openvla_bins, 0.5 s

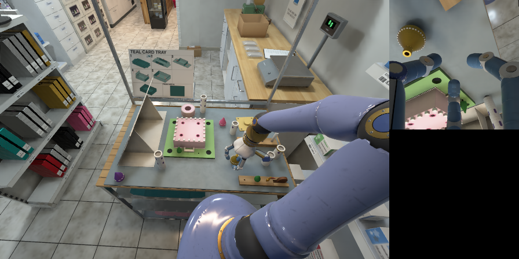R 178 141 702, -21 65 73, -87 22 -44, 38, tips 0 -27 147, 23 14 146, -24 14 147. Base. Camera 757, 0 -64 -77

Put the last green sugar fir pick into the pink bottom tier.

206 152 108 106 113 134 69 128 128 128 128 128 128 128 128 128 128 128 128
